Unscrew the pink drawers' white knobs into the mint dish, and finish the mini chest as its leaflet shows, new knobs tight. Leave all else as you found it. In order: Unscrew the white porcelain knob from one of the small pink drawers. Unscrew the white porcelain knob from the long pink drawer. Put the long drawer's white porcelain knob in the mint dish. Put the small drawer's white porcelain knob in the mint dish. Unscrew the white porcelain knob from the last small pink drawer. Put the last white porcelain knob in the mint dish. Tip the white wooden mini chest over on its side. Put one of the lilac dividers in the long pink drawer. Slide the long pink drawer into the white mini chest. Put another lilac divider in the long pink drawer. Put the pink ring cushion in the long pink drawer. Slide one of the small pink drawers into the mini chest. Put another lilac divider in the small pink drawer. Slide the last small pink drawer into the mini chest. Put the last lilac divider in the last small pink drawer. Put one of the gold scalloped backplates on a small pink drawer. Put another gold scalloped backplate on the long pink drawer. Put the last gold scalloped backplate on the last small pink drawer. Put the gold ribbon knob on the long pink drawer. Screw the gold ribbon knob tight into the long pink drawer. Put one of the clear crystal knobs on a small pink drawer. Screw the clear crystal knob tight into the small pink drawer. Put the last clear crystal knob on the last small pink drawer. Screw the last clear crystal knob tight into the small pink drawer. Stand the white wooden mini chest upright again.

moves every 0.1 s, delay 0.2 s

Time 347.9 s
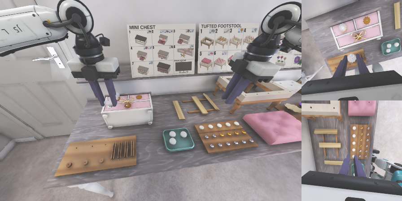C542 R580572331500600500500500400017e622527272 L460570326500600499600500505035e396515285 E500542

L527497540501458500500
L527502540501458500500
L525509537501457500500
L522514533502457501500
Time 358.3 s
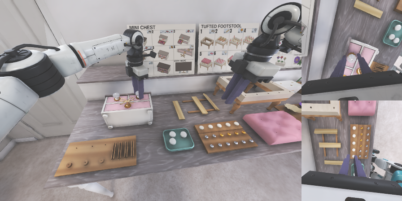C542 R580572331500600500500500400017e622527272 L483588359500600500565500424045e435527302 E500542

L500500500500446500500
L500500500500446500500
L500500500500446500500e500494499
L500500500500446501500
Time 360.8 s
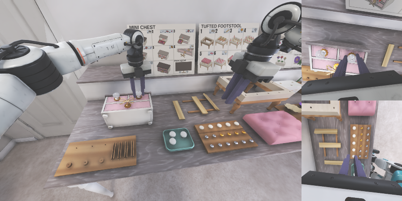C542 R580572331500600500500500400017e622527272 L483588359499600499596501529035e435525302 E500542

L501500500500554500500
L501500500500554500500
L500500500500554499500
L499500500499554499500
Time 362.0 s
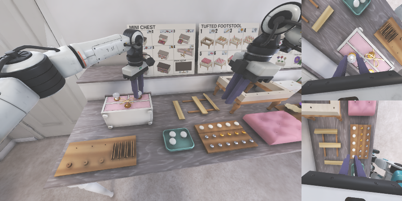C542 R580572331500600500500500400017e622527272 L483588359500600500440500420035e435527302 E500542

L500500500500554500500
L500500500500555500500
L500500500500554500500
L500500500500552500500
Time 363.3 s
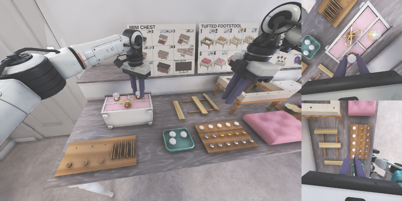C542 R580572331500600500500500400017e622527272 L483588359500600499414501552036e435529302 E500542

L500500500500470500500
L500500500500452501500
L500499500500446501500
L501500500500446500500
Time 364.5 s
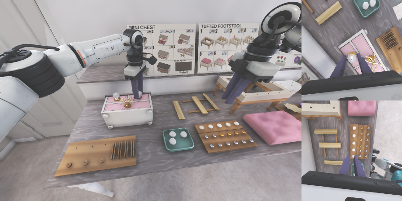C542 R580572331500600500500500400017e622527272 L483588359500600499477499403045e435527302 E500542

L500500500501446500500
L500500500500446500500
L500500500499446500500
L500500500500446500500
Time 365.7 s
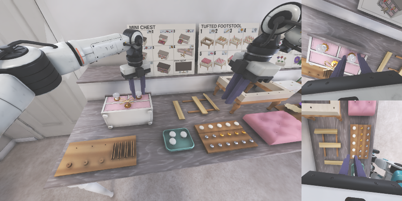C542 R580572331500600500500500400017e622527272 L483588359500600500576500565045e435525302 E500542

L499500500500476500500
L500500500500493500500
hold
L500500500500501500460
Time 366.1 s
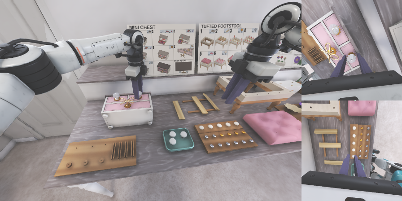C542 R580572331500600500500500400017e622527272 L483588359500600500523500597045e435524301 E500542

L500500500500501500460
L500500500500500500460
hold
hold
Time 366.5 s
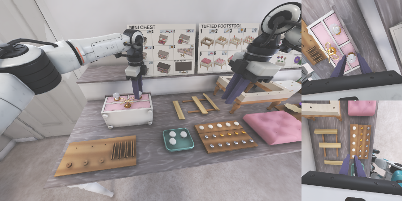C542 R580572331500600500500500400017e622527272 L483588359500600500522500597045e435524301 E500542

hold
hold
L500500500500500500490
L500500500500509500490
L500500500500530500490
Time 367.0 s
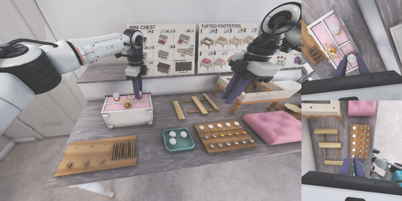C542 R580572331500600500500500400017e622527272 L483588359500600500522500597035e435524301 E500542

L500500500500547500500
L500500500500553500500
L500500500499554500500
L500500500500554500500
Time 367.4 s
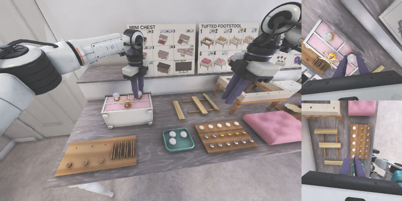C542 R580572331500600500500500400017e622527272 L483588359500600500560500580035e435525302 E500542

L500500500500554500500
L500500500500555500500
L500500500500554500500
L500500500500554500500
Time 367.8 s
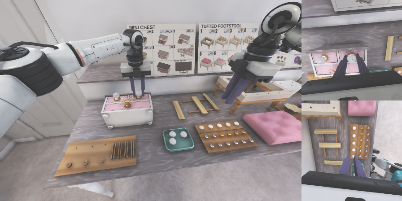C542 R580572331500600500500500400017e622527272 L483588359500600500600500510035e435526302 E500542

L500500500500554500500
L500500500500554500500
L500500500500554500500
L500500500500554500500
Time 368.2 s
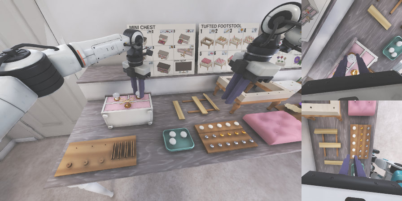C542 R580572331500600500500500400017e622527272 L483588359500600500574500432035e435527302 E500542

L500500500500554500500
L500500500500554500500
L500500500500555500500
L500500500499555500500
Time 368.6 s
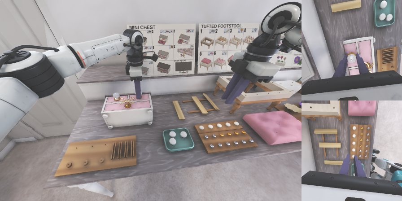C542 R580572331500600500500500400017e622527272 L483588359500600500499500400035e435527302 E500542

L500500500499554500500
L500499500500554500500
L500499500500554500500
L500500500500554500500
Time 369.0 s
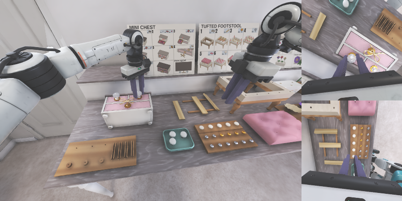C542 R580572331500600500500500400017e622527272 L483588359500600499425500434035e435528302 E500542

L501500500500554500500
L500499500500554500500
L500499500500546500500
L500499500500524500500
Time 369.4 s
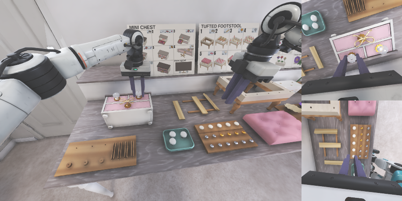C542 R580572331500600500500500400017e622527272 L483588359500600500401500512035e435529302 E500542

hold
hold
L500500500500500500510
hold
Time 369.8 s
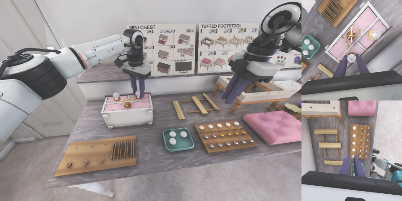C542 R580572331500600500500500400017e622527272 L483588359500600500414500551035e435529302 E500542

hold
hold
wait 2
L500500500500499500500
L500500500500481500500
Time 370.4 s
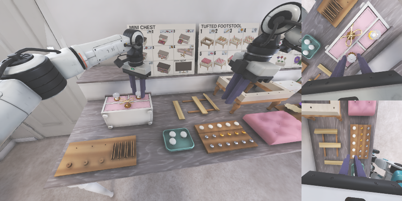C542 R580572331500600500500500400017e622527272 L483588359500600500414500551045e435529302 E500542

L500500500500459500500
L500500500500449500500
L500500500500446500500e499495499
L500500500500446500500
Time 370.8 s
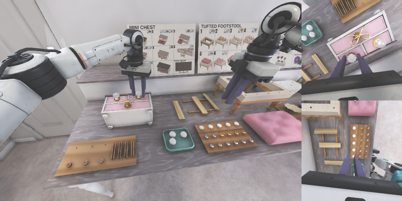C542 R580572331500600500500500400017e622527272 L483588359500600500401500513045e435529302 E500542

L500500500500446500500
L500500500500446500500
L500500500500446500500
L500500500500446500500
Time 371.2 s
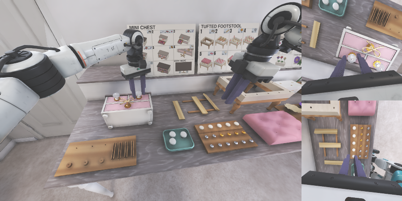C542 R580572331500600500500500400017e622527272 L483588359500600500424500435045e435527302 E500542

L500500500500446500500
L500500500500446500500
L500500500500446500500
L500500500500446500500
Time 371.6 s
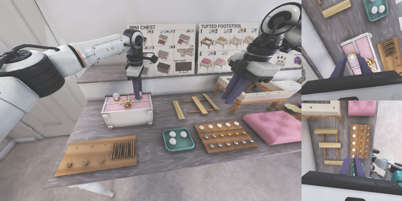C542 R580572331500600500500500400017e622527272 L483588359500600500498500400045e435527302 E500542

L500500500500446500500
L500500500500446501500
L500500500500446501500
L500500500500446500500
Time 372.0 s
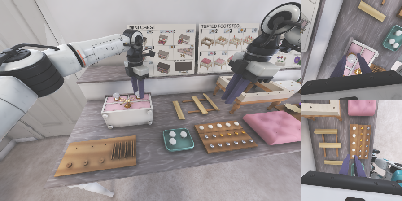C542 R580572331500600500500500400017e622527272 L483588359500600499573500431045e435526302 E500542

L500500500500445500500
L500500500500445500500
L500500500500446500500
L500500500500446501500
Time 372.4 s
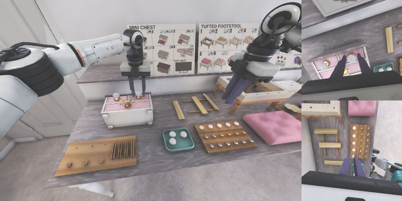C542 R580572331500600500500500400017e622527272 L483588359500600499600500509045e435526302 E500542

L500500500500446501500
L500500500500446500500
L500500500500448500500
L500500500500465500500
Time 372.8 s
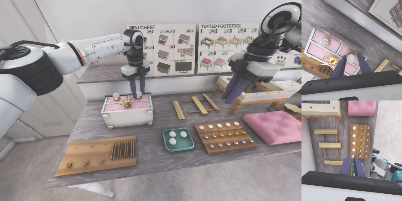C542 R580572331500600500500500400017e622527272 L483588359500600500560501580045e435525302 E500542

L500499500500487500500
hold
L500500500500500500460
L500500500500500500460
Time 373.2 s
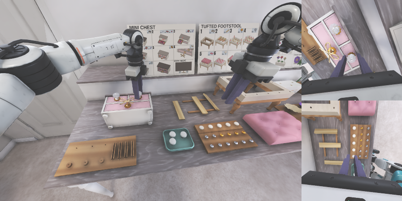C542 R580572331500600500500500400017e622527272 L483588359500600500522500597045e435525302 E500542

L500500500500500500460
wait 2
L500501500500500500490
L500501500500502500490
L500500500500519500490
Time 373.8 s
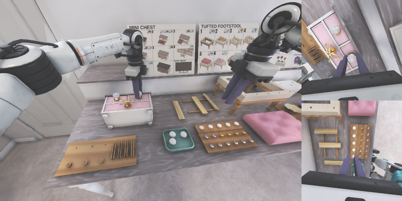C542 R580572331500600500500500400017e622527272 L483588359500600500522500597035e435524302 E500542

L500500500500541500500
L500500500500551500500
L500500500500553500500
L500500500500554500500
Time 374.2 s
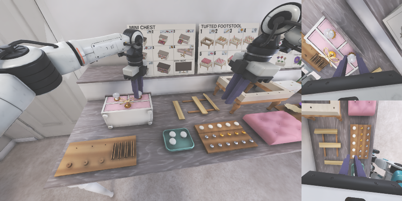C542 R580572331500600500500500400017e622527272 L483588359500600500552500586035e435525302 E500542

L500500500500555500500
L500500500500554500500
L500500500500554500500
L500500500500554500500
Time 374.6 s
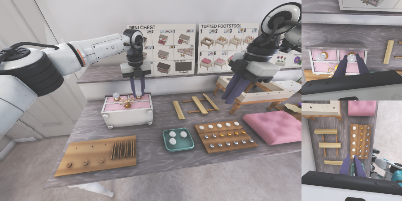C542 R580572331500600500500500400017e622527272 L483588359500600500598500519035e435526302 E500542

L500500500500554500500
L500500500500554500500
L500500500500554500500
L500500500500554500500
